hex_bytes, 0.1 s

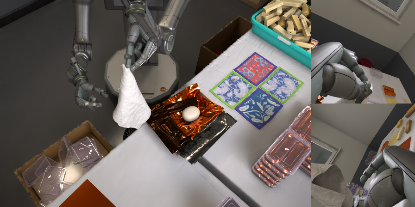R -198 897 599, 90 -18 -41, -41 0 -91, 17, tips 18 31 148, 18 80 149, 7 52 89, -12 48 79, -26 46 71. L -63 603 531, -43 46 -77, -87 2 50, 0, tips 18 -53 147, 19 -70 149, 8 -53 74, -12 -51 66, -26 -50 60. Camera 1842, 2 84 55, 100 -2 0

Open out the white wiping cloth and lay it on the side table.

800800800800800800DAF800800800800800800800800800800800800800800800800800800800800800FFF800800800800800800800800800800800800800800800
